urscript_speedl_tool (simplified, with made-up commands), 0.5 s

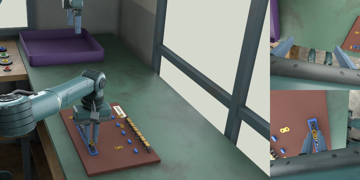R -95 676 1006, -1 100 0, -92 -1 -39, 13. L -224 460 1514, 0 100 0, 39 0 -92, 110. Base. Camera 727, 3 44 90, 100 -7 0

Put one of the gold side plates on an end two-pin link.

right: speedl(in_tool([-0.001, 0.001, 0.012, 0.00, 0.01, 0.01]), a=5)
right: rq_move(255)
left: speedl(in_tool([0.000, 0.000, 0.000, 0.00, 0.00, 0.00]), a=5)
left: rq_move(0)
set_base([0.000, 0.000, 0.000])
